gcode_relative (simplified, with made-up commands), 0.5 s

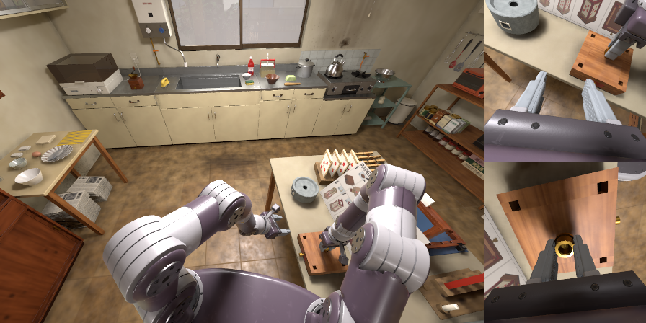R 365 -303 844, 1 0 -100, -26 96 -1, 27. L 392 -98 925, 40 -65 -64, -85 -53 0, 57. Base. Camera 22 13 1672, 69 13 -71, 18 -98 0

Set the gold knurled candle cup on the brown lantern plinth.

T1 G91 G1 X0.6 Y-0.1 Z-3.1 A0.4 B0.0 C-38.3 S17.1
